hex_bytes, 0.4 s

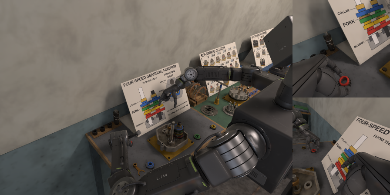R 132 673 906, -8 91 -42, -98 0 19, 48, tips 13 -2 105, 13 81 105, 6 36 62, -9 34 55, -18 33 50. L -61 792 740, 37 91 20, 47 0 -88, 11, tips 13 -22 104, 13 -55 105, 6 -37 56, -8 -35 50, -18 -34 45. Base. Camera 825, 2 57 82, 100 -3 0

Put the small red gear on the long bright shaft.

80080080080080080066E800800800800800800800800800800800800800800800BA092D5C58097FA7FDFFF80F7B47E88078417EA8017F37E48027F17EB7FA7EB7E1800800800
